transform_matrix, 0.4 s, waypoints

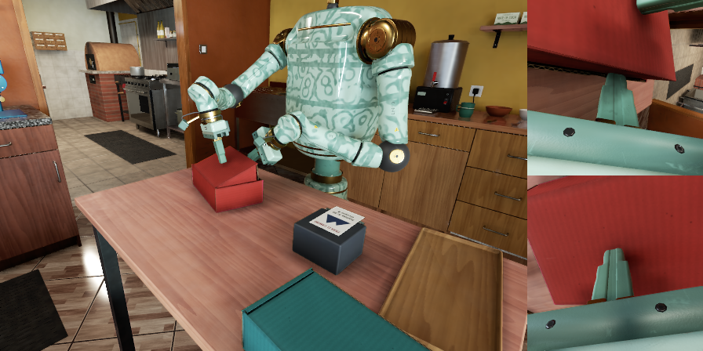R 450 2 117, -17 19 -97, -3 -98 -18, 0. L 363 6 99, 38 -65 -65, -2 -71 70, 0. Base. Camera 788 832 414, -47 -80 -37, -86 50 2
right matrix: 0.984 -0.035 -0.172 0.450 -0.002 -0.983 0.186 0.002 -0.175 -0.182 -0.967 0.117; gripper: 0.000
left matrix: 0.924 -0.018 0.383 0.363 0.256 -0.714 -0.652 0.006 0.285 0.700 -0.655 0.099; gripper: 0.000
base: 0.000 0.000 0.000

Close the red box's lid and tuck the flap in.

right matrix: 0.985 -0.037 -0.169 0.445 -0.006 -0.984 0.176 0.002 -0.173 -0.172 -0.970 0.095
left matrix: 0.939 -0.027 0.342 0.351 0.180 -0.809 -0.559 0.085 0.292 0.587 -0.755 0.122
